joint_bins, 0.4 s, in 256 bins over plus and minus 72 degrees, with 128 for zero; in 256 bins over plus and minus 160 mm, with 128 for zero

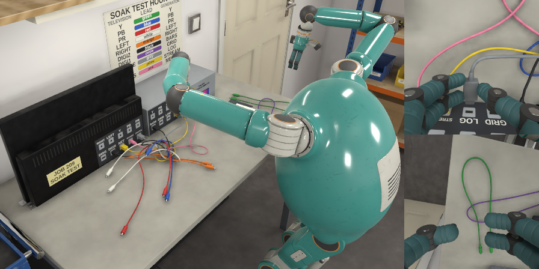R joints 107 119 -75 126 111 -88 -72, 342 -405 1050, 10 2 -99, -25 97 -1, 26, tips 0 -22 130, 12 21 131, -12 21 130. L joints 107 40 -78 70 95 -86 -36, 585 71 941, 3 -2 -100, 0 100 -2, 13, tips 0 14 145, 12 -15 146, -12 -15 146. Torso joints 443. Base. Camera -332 1072 1785, 51 -64 -57, -78 -63 1

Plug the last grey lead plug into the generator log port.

128 128 128 128 128 128 128 53 128 128 128 128 128 128 128 128 128 123 120 127 114 125 133 119 0 128 128 128 128 128 128 128 128 128 128 128 128 128
